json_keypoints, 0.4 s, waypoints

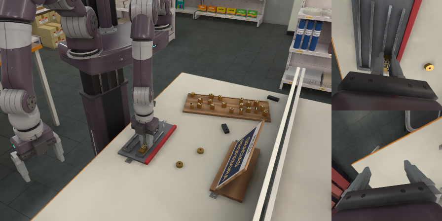R 294 -521 173, -1 1 -100, 0 100 1, 94. L 321 -149 34, 0 1 -100, 96 27 0, 19. Base. Camera 945 -686 751, -57 59 -57, 73 69 -2
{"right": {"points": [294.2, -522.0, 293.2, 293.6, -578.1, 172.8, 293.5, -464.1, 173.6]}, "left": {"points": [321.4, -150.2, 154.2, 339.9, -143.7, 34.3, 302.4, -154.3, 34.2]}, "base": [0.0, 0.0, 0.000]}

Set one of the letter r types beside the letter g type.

{"right": {"points": [294.3, -522.0, 293.1, 293.6, -578.2, 172.7, 293.5, -464.2, 173.5]}, "left": {"points": [322.4, -151.1, 153.4, 348.0, -142.8, 33.4, 296.1, -157.4, 33.4]}}
